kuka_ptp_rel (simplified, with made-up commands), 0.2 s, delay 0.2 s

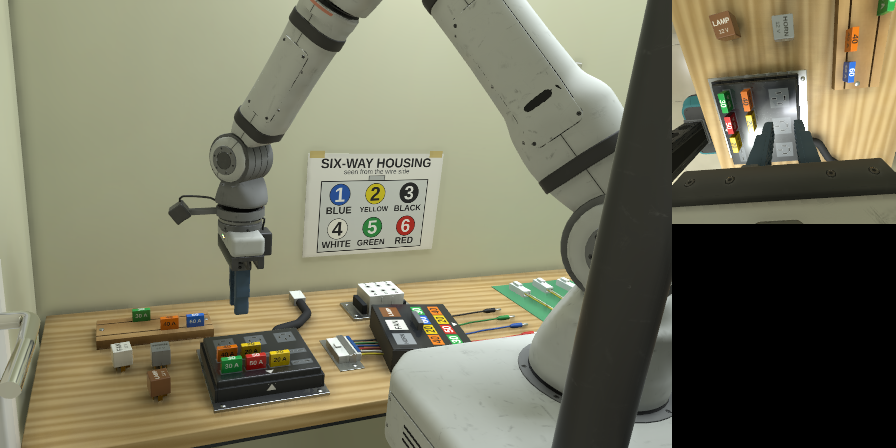R joints -40 36 111 0 33 -51, 444 317 103, -1 0 -100, 100 1 -1, 24. Torso joints 548. Base. Camera -356 488 488, 89 -36 -30, -35 -93 7

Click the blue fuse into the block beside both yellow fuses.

PTP_REL {A1 0.68, A2 4.78, A3 -8.26, A4 0.03, A5 3.60, A6 -0.71}
